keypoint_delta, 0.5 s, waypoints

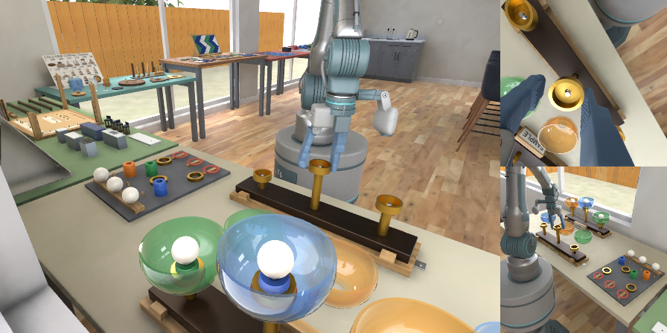R 201 316 654, -1 100 0, 100 1 0, 62. Base. Camera 484, 0 44 90, 100 -1 0

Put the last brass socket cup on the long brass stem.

R493472502500499498500500500 B500500500
